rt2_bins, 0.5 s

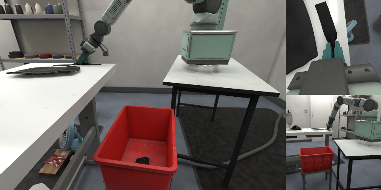R 190 -734 778, 4 -64 -77, -100 -6 0, 10. Camera 1005 -338 944, -91 -5 -40, -6 100 0

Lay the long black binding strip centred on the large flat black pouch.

0 129 120 139 128 128 128 243
